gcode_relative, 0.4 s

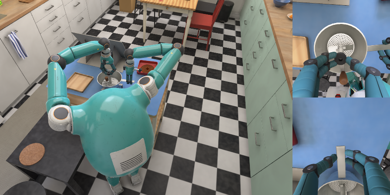R 330 -251 87, 1 1 -100, -81 58 -1, 17, tips 0 -18 145, 12 16 145, -12 16 146. L 420 -126 144, 0 0 -100, -71 -71 0, 19, tips 0 19 144, 12 -18 146, -12 -16 146. Base. Camera -565 132 1031, 56 -33 -76, -47 -88 3

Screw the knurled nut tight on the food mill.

T1 G91 G1 X0.0 Y0.0 Z0.0 A0.0 B0.0 C0.0 S2.5
T2 G91 G1 X-0.4 Y1.4 Z0.5 A-0.7 B-0.3 C-51.2 S4.1
